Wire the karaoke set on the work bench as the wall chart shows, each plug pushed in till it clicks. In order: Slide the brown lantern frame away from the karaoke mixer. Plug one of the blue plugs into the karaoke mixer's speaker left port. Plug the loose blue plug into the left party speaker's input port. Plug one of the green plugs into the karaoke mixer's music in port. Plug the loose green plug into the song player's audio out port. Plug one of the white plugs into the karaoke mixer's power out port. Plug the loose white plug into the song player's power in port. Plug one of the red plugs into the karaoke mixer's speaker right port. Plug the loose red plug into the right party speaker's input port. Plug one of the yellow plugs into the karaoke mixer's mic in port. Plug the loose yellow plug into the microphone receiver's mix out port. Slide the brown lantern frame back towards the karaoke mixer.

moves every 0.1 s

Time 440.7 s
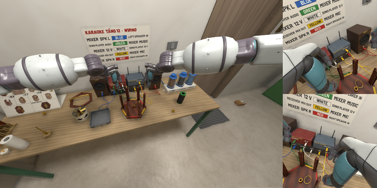C545 R511609389474597497492501600053t522521653i530595655m506595654e626522314 L458609385526597503509500400054t521479653i530405654m506405655e352548292 E500545

L500501499
R500500500
L500500499
hold
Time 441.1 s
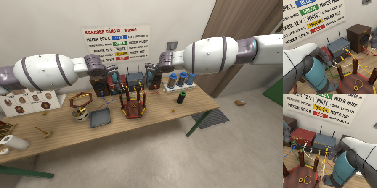C545 R511609389474597497491501600053t522521653i530595655m506595654e626522314 L458609385526597503509500400054t521479653i530405654m506405655e351548291 E500545

hold
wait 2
Lt500504501i499495502m500506498
Lt500514502i497484502m501524484
Lt501521501i495477500m501534465
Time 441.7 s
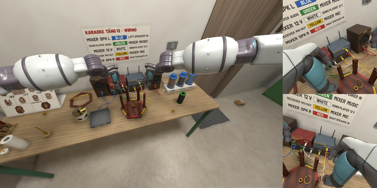C545 R511609389474597497491501600053t522521653i530595655m506595654e626522314 L458609385526597503509500400058t521484654i529398656m506415650e351548291 E500545

Lt500528498i493473497m502532449
Lm501516458
Lt500513497i497491497
Li499498499m501500491
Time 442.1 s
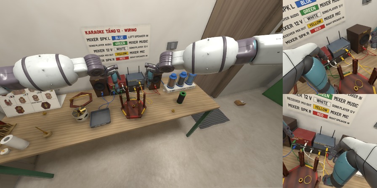C545 R511609389474597497491501600053t522521653i530595655m506595654e626522314 L458609385526597503509500400082t521512652i522373654m508445596e351548291 E500545

hold
hold
Ri500501500m500499500
Rt500494502i499508502m500490496
Rt500482502i496519502m501470478
